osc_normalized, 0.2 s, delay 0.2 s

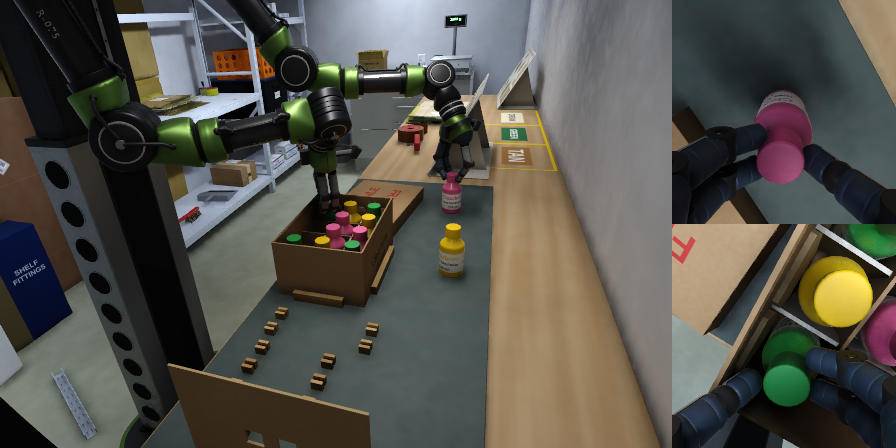R 401 91 122, -6 10 -99, 59 -80 -12, 28, tips 0 -23 145, 12 22 147, -12 23 146. L 660 332 113, 0 0 -100, 77 -64 0, 20, tips 0 19 145, 12 -19 146, -12 -18 146. Base. Camera 734 -699 496, -33 83 -45, 94 33 -7

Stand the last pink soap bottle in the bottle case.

[0.084, -0.014, 0.141, -0.008, 0.003, -0.090, 0.52, 0.000, 0.000, 0.000, 0.000, 0.000, 0.000, 0.000, 0.000, 0.000, -0.010, -0.006, 0.059, 0.000, 0.001, -0.007, 0.93, 0.000, 0.007, 0.005, 0.000, 0.000, 0.000, 0.000, 0.000, 0.000, 0.000, 0.000, 0.000]
